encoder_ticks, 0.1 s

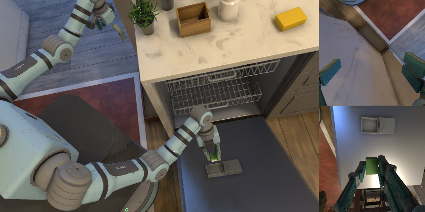R joints 29 17 68 -12 -109 120, 382 -424 630, -25 -41 -88, 75 -65 9, 26. L joints 68 0 46 0 -114 0, 552 212 814, 0 0 -100, 0 100 0, 120. Torso joints 188. Camera 205 -493 1640, 20 35 -91, 60 -78 -17
2380,2240,2823,1907,808,3408,26,2824,2048,2568,2048,752,2048,120,188

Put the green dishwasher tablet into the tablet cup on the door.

2378,2243,2833,1909,800,3406,21,2830,2048,2567,2048,747,2048,120,164
